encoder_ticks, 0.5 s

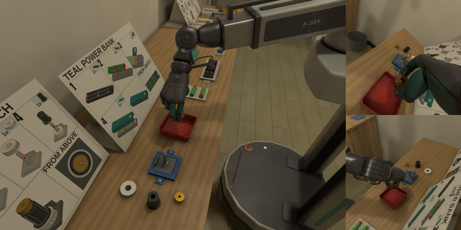R joints -30 79 66 37 -68 -79, 486 377 896, 1 1 -100, -14 99 1, 37, tips 15 18 122, 24 69 123, 6 70 122, -8 28 64, -16 31 56. Torso joints 697. Camera 295 843 1358, 30 -67 -68, -91 -42 1
1710,2950,66,2473,1275,1148,37,15,18,122,24,69,123,6,70,122,-8,28,64,-16,31,56,697

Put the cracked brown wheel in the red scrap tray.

1731,2911,66,2476,1297,1120,22,15,31,119,23,63,122,6,63,120,-8,29,64,-16,31,57,697
